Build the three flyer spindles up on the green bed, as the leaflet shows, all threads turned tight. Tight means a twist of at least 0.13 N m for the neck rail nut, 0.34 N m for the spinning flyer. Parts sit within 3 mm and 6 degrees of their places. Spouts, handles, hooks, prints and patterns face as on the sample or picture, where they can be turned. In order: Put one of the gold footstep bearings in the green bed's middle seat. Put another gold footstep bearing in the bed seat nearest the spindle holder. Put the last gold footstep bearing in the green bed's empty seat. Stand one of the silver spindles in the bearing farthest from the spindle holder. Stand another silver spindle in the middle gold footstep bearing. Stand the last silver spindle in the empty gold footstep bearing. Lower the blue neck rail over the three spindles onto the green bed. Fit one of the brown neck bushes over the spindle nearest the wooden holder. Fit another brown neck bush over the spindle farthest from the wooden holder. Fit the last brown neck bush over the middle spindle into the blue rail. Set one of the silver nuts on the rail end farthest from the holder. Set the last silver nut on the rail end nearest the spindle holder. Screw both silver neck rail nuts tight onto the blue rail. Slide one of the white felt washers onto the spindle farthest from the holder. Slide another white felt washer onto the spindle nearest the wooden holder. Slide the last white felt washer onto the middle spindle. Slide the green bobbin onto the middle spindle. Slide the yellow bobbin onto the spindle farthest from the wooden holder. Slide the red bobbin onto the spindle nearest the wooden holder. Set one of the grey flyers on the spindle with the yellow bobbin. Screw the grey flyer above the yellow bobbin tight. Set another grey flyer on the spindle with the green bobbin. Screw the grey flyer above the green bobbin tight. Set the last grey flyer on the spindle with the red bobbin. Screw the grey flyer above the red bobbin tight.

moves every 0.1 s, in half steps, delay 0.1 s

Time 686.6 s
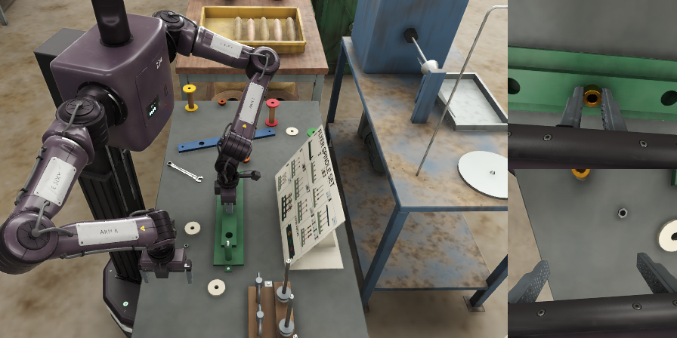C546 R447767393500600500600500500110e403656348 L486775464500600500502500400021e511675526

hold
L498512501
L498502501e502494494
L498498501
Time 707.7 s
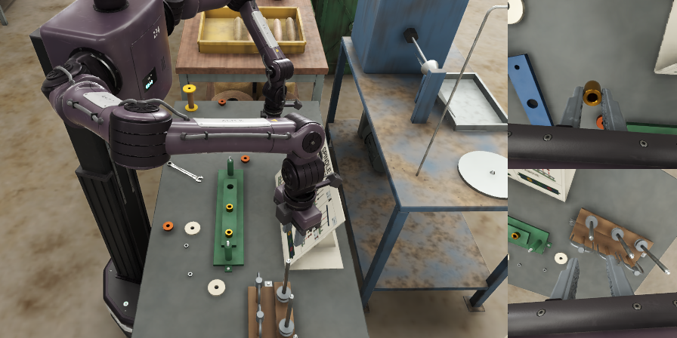C546 R528699384500600499552500415033e458610369 L521761535500600500502500400022e491644584

R496500499 L436502413e532522457
L431504414
L431502416
L431502416
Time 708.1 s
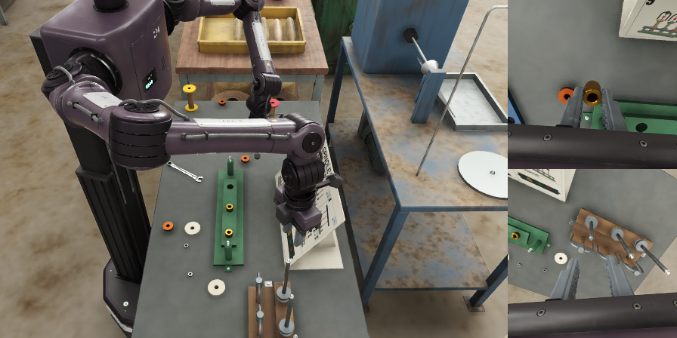C546 R528699383500600499552500415033e458610369 L506762513500600500502500400022e499650573

L432504418
L438504430
L447504443
L454502453e514522446
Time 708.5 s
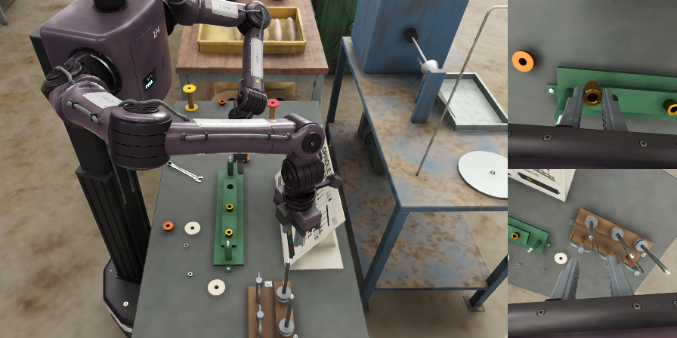C546 R528699383500600499552500415033e458610369 L493763498500600500502500400022e503656563

L464502462
L479500478
hold
hold
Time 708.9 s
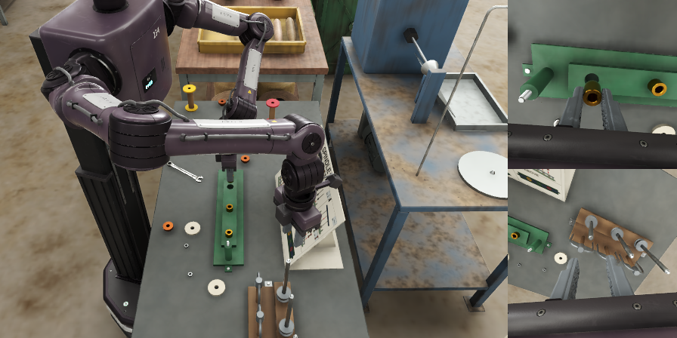C546 R528699383500600499552500415033e458610369 L485763490500600500503500400022e505660554

hold
hold
L499498502
L501500504
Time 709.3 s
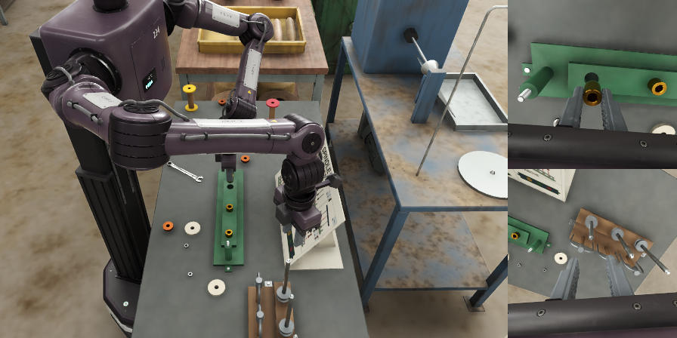C546 R528699383500600499552500415033e458610369 L486763490500600500503500400022e505660554

hold
hold
hold
L498510501
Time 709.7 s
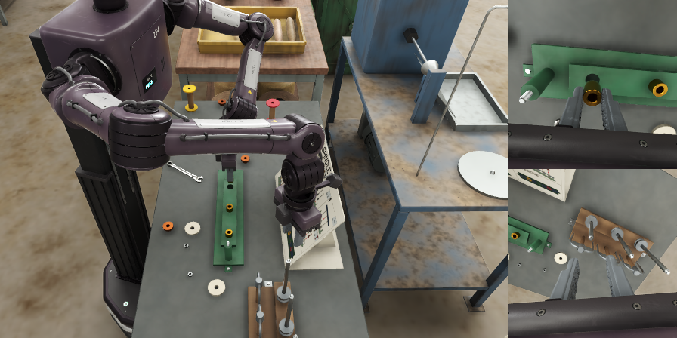C546 R528699383500600499552500415033e458610369 L486764490500600500502500400022e505660555

L496520501
L496528501
L496530501
L498526501
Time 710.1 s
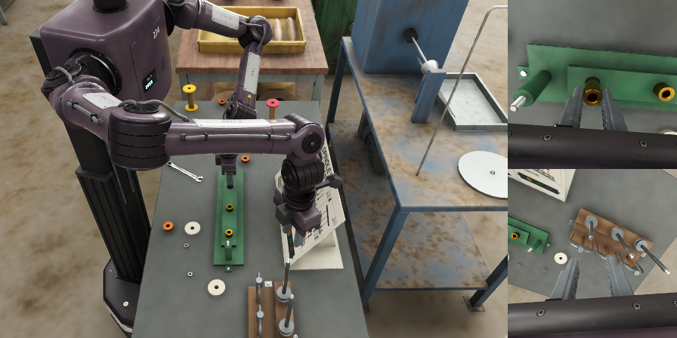C546 R528699383500600499552500415033e458610369 L485770490500600500503500400022e503663554

L500518500
L498516499500500500500
L497518503
L497526503
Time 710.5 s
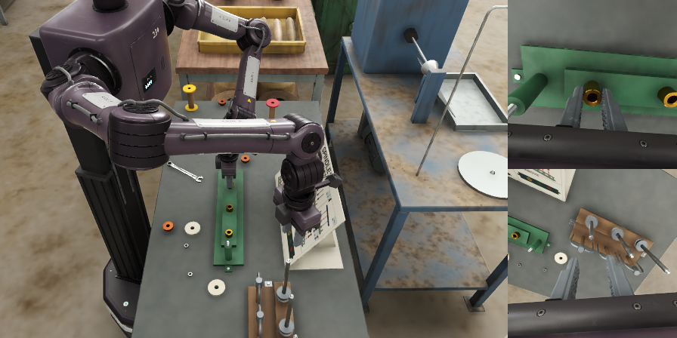C546 R528699383500600499552500415033e458610369 L485772490500600500502500400022e503664553

L499532504
L499536504
L497538503
hold
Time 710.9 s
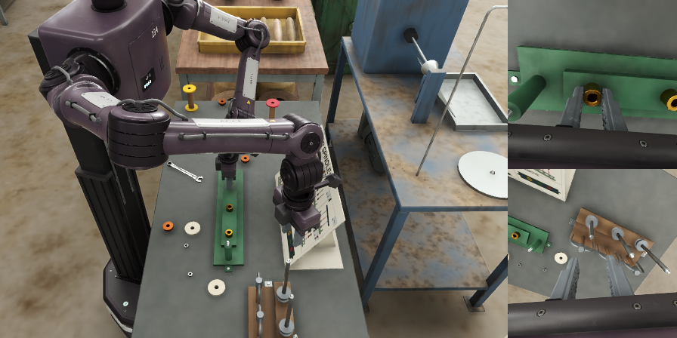C546 R528699383500600499552500415033e458610369 L485775490500600500502500400022e503665552

hold
hold
L497510503
L498500501500500500500
L498498501
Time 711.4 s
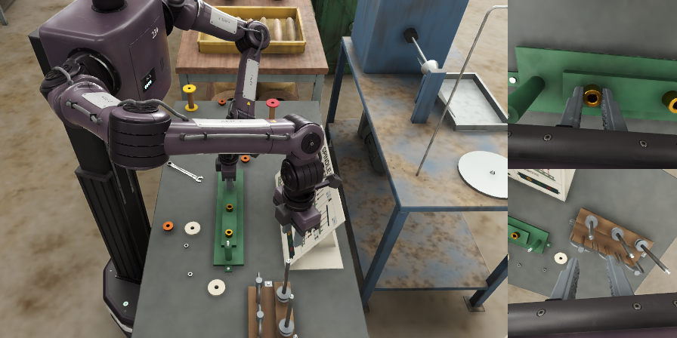C546 R528700383499600499552500415033e458610369 L485775490500600500502500400022e503666552

L498498501500500500512
hold
hold
hold
